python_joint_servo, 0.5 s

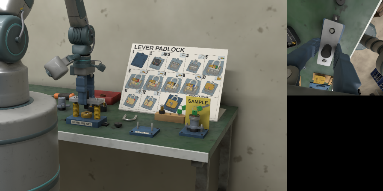R joints -11 37 121 -1 21 -90, 478 84 91, 1 0 -100, -98 -19 0, 41. Torso joints 248. Base. Camera -743 -943 518, 82 51 -25, 53 -85 1
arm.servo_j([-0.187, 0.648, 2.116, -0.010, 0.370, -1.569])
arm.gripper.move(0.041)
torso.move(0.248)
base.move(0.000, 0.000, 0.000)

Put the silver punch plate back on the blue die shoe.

arm.servo_j([-0.186, 0.673, 2.114, -0.011, 0.345, -1.570])
arm.gripper.move(0.032)
